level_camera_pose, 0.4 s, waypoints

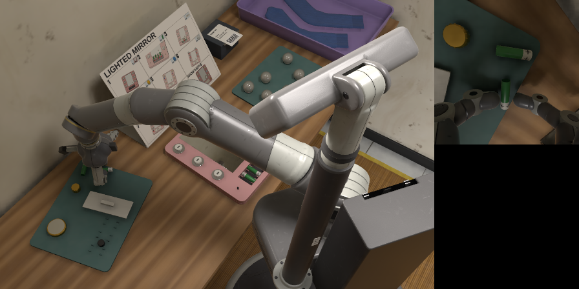R -367 1248 800, 0 99 10, -5 -10 99, 19, tips 0 -22 158, 30 125 157, 0 20 160, -30 125 157. Base. Camera 1270, 0 81 58, 100 0 0
R408812450500599510495490599019t500500500i500500500m500500500r500500500 B500500500

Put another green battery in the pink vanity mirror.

R408814450500599510495490599004t500506500i500501499m500492499
